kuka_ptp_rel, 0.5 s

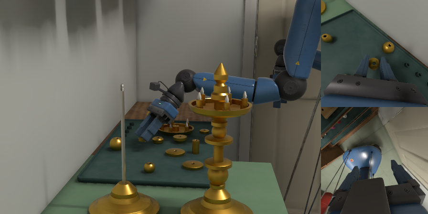R joints 0 -26 132 0 -106 0, 272 -215 843, 0 0 -100, 0 -100 0, 94. L joints 16 3 94 -32 -64 -132, 524 453 839, 38 60 -71, 85 -53 0, 33. Torso joints 693. Base. Camera -180 1589 1230, 48 -85 -22, -87 -49 0

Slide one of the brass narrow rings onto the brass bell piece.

R: PTP_REL {A1 0.01, A2 0.05, A3 -0.04, A4 0.00, A5 -0.02, A6 -0.01}
L: PTP_REL {A1 11.33, A2 2.52, A3 12.11, A4 4.83, A5 -11.20, A6 -10.64}
L: GRIP(21.7)
